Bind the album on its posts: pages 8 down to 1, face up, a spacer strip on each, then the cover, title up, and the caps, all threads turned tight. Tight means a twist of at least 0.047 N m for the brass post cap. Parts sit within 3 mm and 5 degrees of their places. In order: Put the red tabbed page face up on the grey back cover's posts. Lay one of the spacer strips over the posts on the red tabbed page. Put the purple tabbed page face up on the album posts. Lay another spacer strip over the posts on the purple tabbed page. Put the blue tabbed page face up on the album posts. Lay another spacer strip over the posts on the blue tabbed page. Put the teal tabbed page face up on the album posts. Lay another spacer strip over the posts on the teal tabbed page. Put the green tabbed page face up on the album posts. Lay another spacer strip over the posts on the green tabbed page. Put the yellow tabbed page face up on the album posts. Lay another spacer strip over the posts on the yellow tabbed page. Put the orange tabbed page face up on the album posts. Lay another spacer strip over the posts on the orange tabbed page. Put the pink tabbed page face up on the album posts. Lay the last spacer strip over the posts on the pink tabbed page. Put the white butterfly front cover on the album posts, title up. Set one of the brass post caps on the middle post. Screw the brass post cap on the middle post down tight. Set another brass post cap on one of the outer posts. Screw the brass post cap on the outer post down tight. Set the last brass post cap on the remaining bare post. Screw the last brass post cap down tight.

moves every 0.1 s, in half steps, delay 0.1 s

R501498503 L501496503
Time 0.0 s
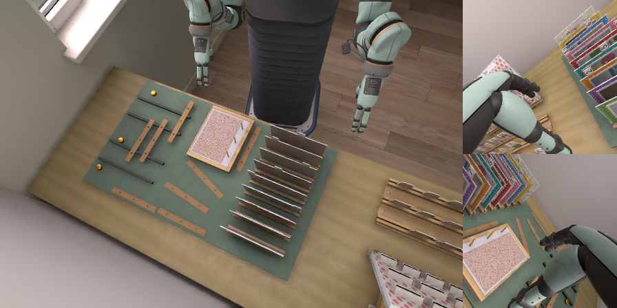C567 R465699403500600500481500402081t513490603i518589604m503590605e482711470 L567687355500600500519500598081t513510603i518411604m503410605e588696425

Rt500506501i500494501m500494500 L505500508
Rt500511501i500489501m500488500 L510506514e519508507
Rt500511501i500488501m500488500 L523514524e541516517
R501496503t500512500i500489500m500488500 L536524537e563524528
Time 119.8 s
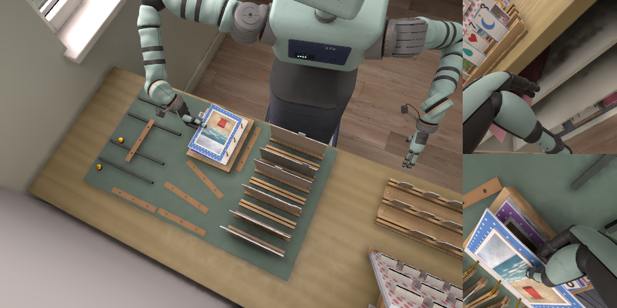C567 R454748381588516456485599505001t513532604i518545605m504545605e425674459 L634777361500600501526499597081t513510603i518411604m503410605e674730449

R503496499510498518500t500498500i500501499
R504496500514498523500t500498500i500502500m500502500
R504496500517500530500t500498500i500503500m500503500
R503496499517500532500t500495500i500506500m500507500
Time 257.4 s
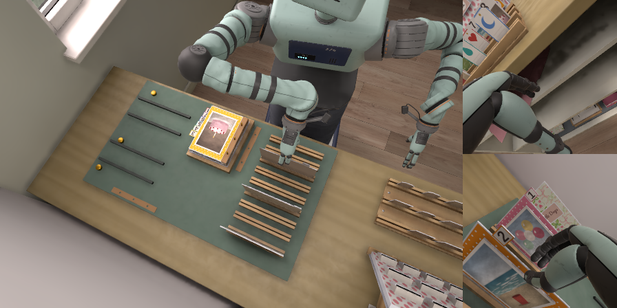C567 R524725340500600498457498410014t513527604i518553605m503555605e465661381 L634777361500600501526499597081t513510603i518411604m503410605e674730449

R501522506t500497501i500502501m500500501
R500512504m500500501
hold
hold
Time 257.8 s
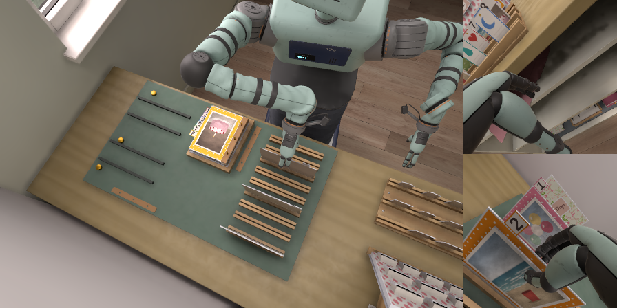C567 R524731341500600498457498410015t513526604i518554605m503554606e465664380 L634777361500600501526499597081t513510603i518411604m503410605e674730449

hold
R499498502t500504500i500495500m500494500
hold
Rt500505500i500494500m500494499
Rt500504500i500494500m500494499
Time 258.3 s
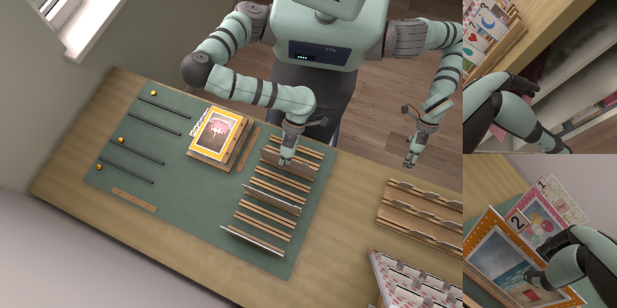C567 R524731341500600498457498410011t513527604i518551606m503550606e465664380 L634777361500600501526499597081t513510603i518411604m503410605e674730449

Rt500504500i500494500m500494500
Rt500504500i500494500m500495500
Rt500502499i500498499m500500499
Rt500506498i499496498m500499499
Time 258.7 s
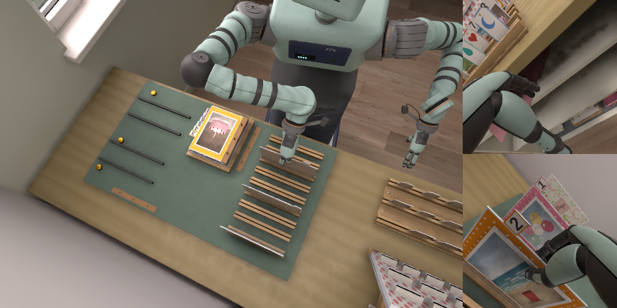C567 R524731341500600498457498410002t513530605i518545606m503545606e465664380 L634777361500600501526499597081t513510603i518411604m503410605e674730449

Rt501511496i499493496m501498498
Rt501513495
Rt501514496i500493497m500496499
hold
